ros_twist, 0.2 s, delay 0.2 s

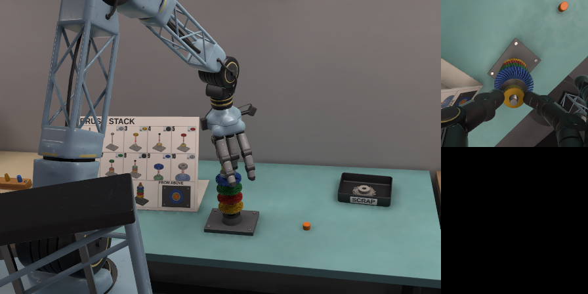R 522 -389 216, -1 0 -100, -97 -22 1, 26, tips 0 -27 175, 30 94 176, 0 22 178, -30 103 174. Camera -808 -192 975, 88 -12 -47, -18 -98 -8

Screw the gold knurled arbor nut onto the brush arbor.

twist: {linear: {x: 0.001, y: 0.001, z: -0.002}, angular: {x: 0.00, y: -0.01, z: -0.55}}
gripper: {position: 0.028}
thumb: {thumb_x: 0.000, thumb_y: -0.008, thumb_z: 0.003}
index: {index_x: 0.000, index_y: 0.000, index_z: 0.000}
middle: {middle_x: 0.000, middle_y: 0.010, middle_z: 0.003}
ring: {ring_x: 0.000, ring_y: 0.000, ring_z: 0.000}
